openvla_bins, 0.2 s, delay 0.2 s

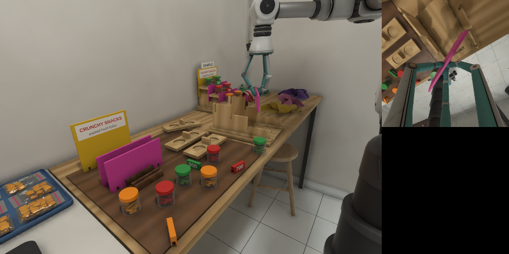R 259 -128 778, 5 93 37, 97 4 -23, 2, tips 0 -10 198, 4 4 197, -4 4 197. Base. Camera 370, -6 -93 -36

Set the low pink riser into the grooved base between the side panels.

147 145 138 129 151 137 4 128 128 128 128 128 128 128 128 128 128 128 128
